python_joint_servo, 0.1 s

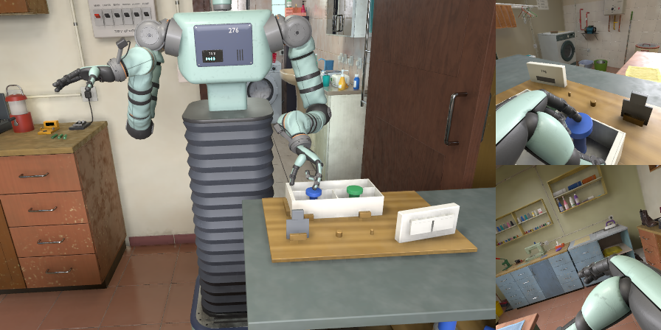R joints 9 13 -5 143 80 128 -118, 370 -384 1224, 87 -35 -36, -35 -93 5, 81, tips 13 -10 103, 18 89 104, 3 90 105. L joints -3 19 -24 114 0 -75 125, 434 204 951, 55 -38 -75, -57 -82 0, 35, tips 12 -6 105, 14 -72 105, 5 -36 62. Torso joints 408. Base. Camera 1344 40 1357, -94 2 -35, 3 100 -4
right.servo_j([0.162, 0.228, -0.085, 2.503, 1.390, 2.240, -2.068])
right.gripper.move(0.081)
right.move_thumb(0.013, -0.010, 0.103)
right.move_index(0.018, 0.089, 0.104)
right.move_middle(0.003, 0.090, 0.105)
left.servo_j([-0.047, 0.330, -0.421, 1.984, -0.008, -1.304, 2.177])
left.gripper.move(0.035)
left.move_thumb(0.012, -0.006, 0.105)
left.move_index(0.014, -0.072, 0.105)
left.move_middle(0.005, -0.036, 0.062)
torso.move(0.408)
base.move(0.000, 0.000, 0.000)

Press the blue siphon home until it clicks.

right.servo_j([0.168, 0.228, -0.087, 2.495, 1.389, 2.239, -2.067])
left.servo_j([-0.046, 0.330, -0.429, 1.934, -0.028, -1.260, 2.185])
left.move_index(0.013, -0.072, 0.105)
